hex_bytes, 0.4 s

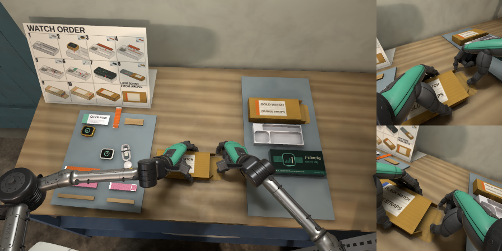R 88 886 335, -39 92 -1, -2 0 100, 34, tips 15 13 124, 15 80 125, 6 44 74, -10 40 67, -21 39 60. L -3 879 323, 48 88 -7, -15 0 -99, 85, tips 15 6 124, 21 -94 125, 4 -93 125, -13 -92 122, -28 -99 105. Base. Camera 907, -2 88 47, 100 2 0

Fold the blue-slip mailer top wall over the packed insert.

85E7698298EF7FF5D1A73800800800800800800800800800800800800800800800800800800800800800466800800800800800800800800800800800800800800800800800800
